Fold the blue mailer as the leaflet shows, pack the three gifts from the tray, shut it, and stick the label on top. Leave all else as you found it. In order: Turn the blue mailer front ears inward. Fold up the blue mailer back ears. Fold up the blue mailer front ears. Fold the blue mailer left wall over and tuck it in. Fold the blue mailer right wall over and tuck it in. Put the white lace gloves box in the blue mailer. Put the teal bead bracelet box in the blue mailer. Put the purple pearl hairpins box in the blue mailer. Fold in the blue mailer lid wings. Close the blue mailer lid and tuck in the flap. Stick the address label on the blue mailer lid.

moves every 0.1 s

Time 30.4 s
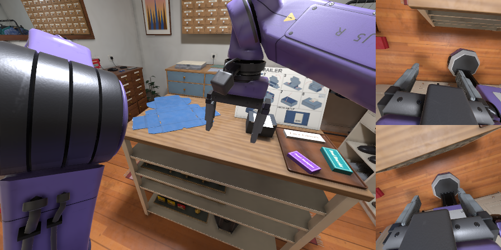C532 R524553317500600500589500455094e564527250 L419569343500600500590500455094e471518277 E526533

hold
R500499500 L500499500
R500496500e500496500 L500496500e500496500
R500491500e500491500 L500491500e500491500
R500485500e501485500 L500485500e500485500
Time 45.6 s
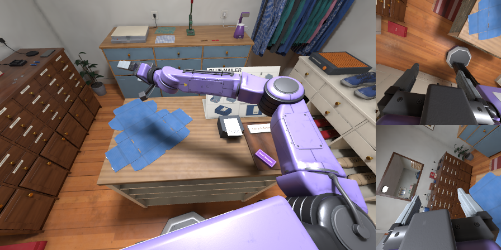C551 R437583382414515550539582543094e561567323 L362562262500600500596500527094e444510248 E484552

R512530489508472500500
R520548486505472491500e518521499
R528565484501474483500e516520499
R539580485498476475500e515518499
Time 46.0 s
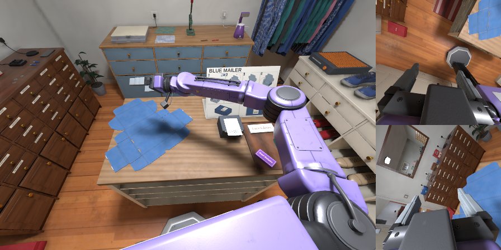C551 R445601377405523520530575559094e568574323 L362562262500600500596500527094e444510248 E484552

R547588485495479469500e512516498 Le500501500
R553588486494482466500e510515497
R554581486494485464500e505514498
R552571488496488464500e501512499
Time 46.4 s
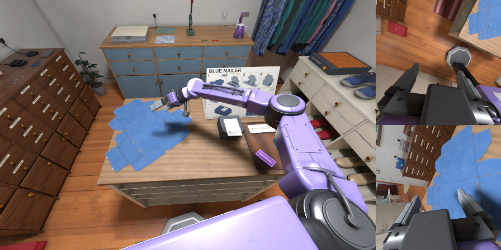C551 R463631372420560498546564562094e571581322 L362562262500600500596500527094e444510248 E484552

R548559490497490464500e495513500
R544547494499492466500e492511501
R542537499500494467500e489508501
R542531503502496469500e491509500
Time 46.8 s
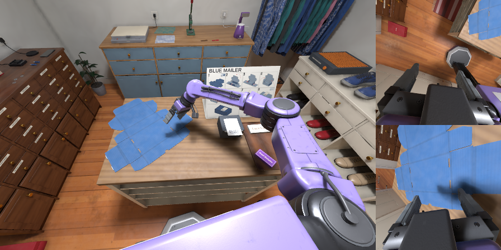C551 R479648370451587490562542566094e570584322 L362562262500600500596500527094e444510248 E484552

R541525507503498471500e492509499
R540519509504500474500e493508500
R536514511504502477500e493507500
R533510511504502479500e493506500
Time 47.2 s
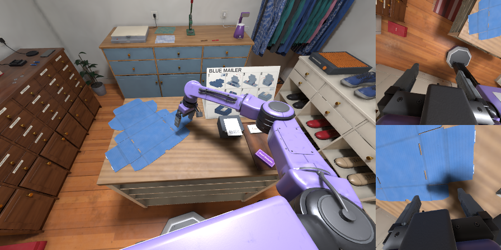C551 R493655373480598494572518567094e567587322 L362562262500600500596500527094e444510248 E484552

R527507510504502482500e494506499
R523504509504502486500e494504501
R518503507503502489500e496503500
R512501505502501493500e497503500
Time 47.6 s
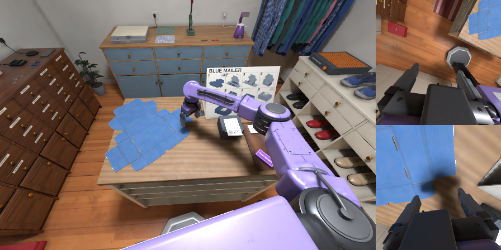C551 R501657376498600499575503566094e566589322 L362562262500600500596500527094e444510248 E484552

R507500502502501496500
R502500501501500498500
hold
hold
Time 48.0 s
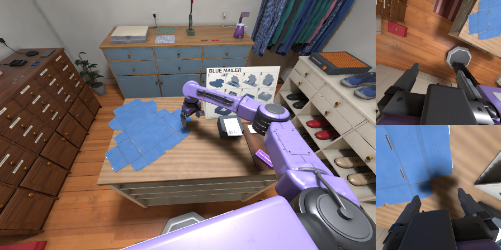C551 R502657377500600500575500566094e565590322 L362562262500600500596500527094e444510248 E484552

hold
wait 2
L501502501499500499500
L502508504498500498500
L505515507496501496500e494501503
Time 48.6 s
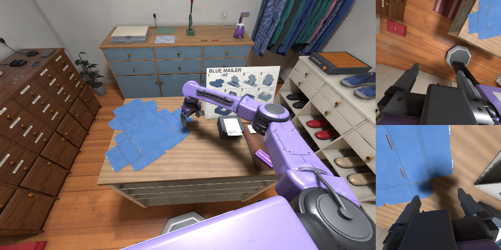C551 R502657377500600500575500566094e565590322 L362563263501600499596499527094e444511248 E484552

R500500500 L507523511494502494500e492502505
L511530514491502491500e488502506
L514537515488502490500e485504510
L518544515485502488500e482505512
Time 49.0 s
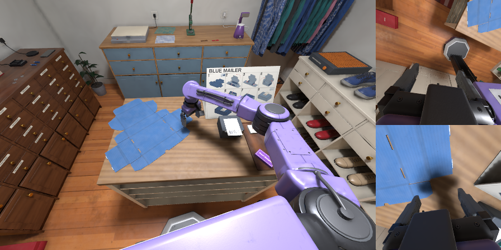C551 R502657377500600500575500566094e565590322 L366575268512598486596492525094e440511251 E484552

L522552513482502487500e479508514
L527559508477502487500e475511517
L530565500472502488500e472514520
L533568492468503489500e468518523
